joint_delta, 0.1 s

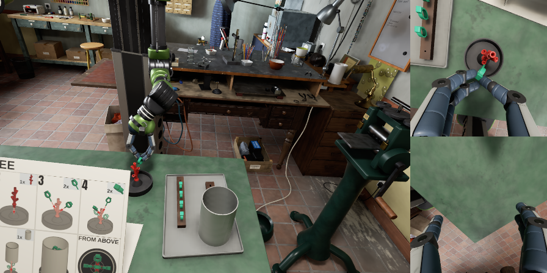R joints 0 65 13 13 -115 20, 699 -198 204, 1 0 -100, 95 -31 1, 126, tips 0 -75 146, 12 74 147, -12 74 147. L joints 26 -5 105 44 -86 82, 488 325 98, 30 7 -95, 38 -92 5, 1, tips 0 10 145, 12 -11 147, -12 -4 145. Torso joints 783. Base. Camera 1060 661 631, -82 -16 -56, -25 97 9

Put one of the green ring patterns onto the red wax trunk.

R500502496500502500500 L490494505486520513499t500496498i500506498m500500500 B500500500
